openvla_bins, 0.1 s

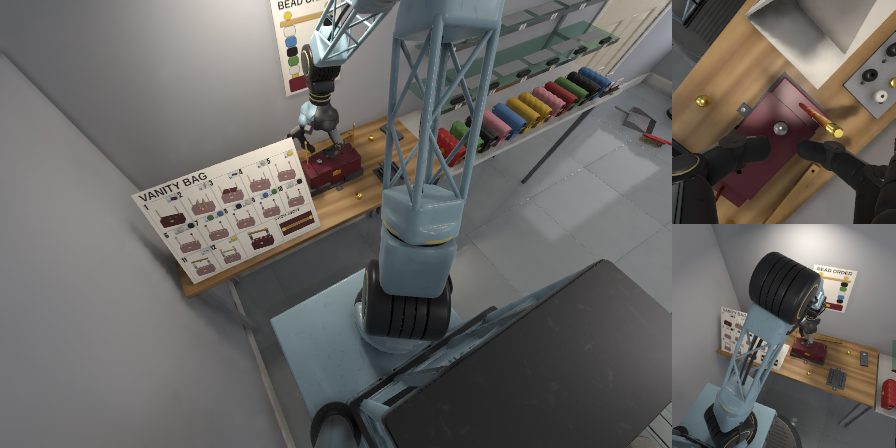R -57 -236 912, -7 63 77, -93 -31 17, 26, tips 0 -26 157, 30 123 159, 0 23 160, -30 119 162. Camera 799, 0 -51 -86

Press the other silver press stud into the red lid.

132 117 134 131 121 117 43 128 128 128 128 128 128 128 128 128 128 127 130
